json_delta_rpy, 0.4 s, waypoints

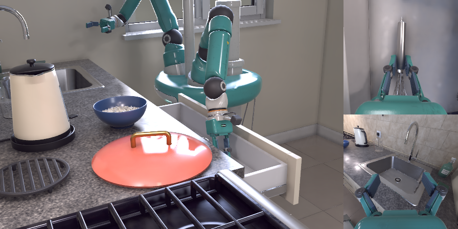R 427 -388 1116, 84 54 -7, 55 -81 20, 96. L 329 734 795, 12 40 -91, 99 1 13, 19. Camera 903 1650 1339, -38 -86 -33, -91 42 -5

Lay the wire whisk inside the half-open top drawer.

{"right": {"position": {"x": 0.0, "y": -0.2, "z": -0.1}}, "left": {"position": {"x": 0.1, "y": -0.2, "z": -6.2}, "rotation": {"roll": 0.0, "pitch": 0.0, "yaw": -0.1}, "grip": 0.00}}
